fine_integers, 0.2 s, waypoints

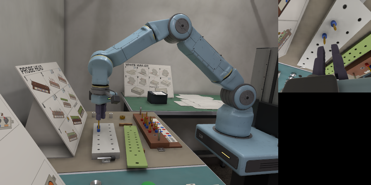R 664 18 83, 0 -1 -100, -71 -70 1, 13. Base. Camera 680 713 306, -22 -96 -17, -97 22 7
66358,1842,8307,28921,-12040,44,1299,0,0,0

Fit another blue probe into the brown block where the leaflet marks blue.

66790,1871,6079,28941,-12052,109,1300,7,10,0
